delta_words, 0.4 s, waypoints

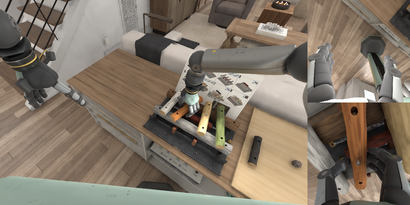R 178 605 417, 2 100 -2, 61 -3 -79, 48, tips 0 -34 145, 23 32 147, 0 32 147, -23 32 147. L -315 351 274, 0 100 0, 100 0 -8, 126, tips 0 76 145, 23 -74 147, 0 -74 147, -23 -74 147. Base. Camera 733, 0 80 60, 100 0 0

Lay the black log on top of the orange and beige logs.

R right 5 up 38 near 3 ccw 1t500500500i500501500m500500500r500500500 L right 0 B500500500
